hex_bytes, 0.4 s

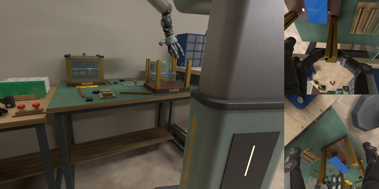R 450 -8 982, -13 99 2, -16 0 -99, 126, tips 0 -76 145, 23 103 129, 0 74 147, -23 102 129. L 237 23 1078, 34 94 9, -35 4 94, 17, tips 0 18 144, 23 -78 145, 0 -17 146, -23 -78 145. Base. Camera 1027, 1 29 96, 100 -3 0

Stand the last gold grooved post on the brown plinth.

80080080080080080000A8008008008008008008008008008008008008597F4810809806819FB2800800800800800800800800800800800800800800800
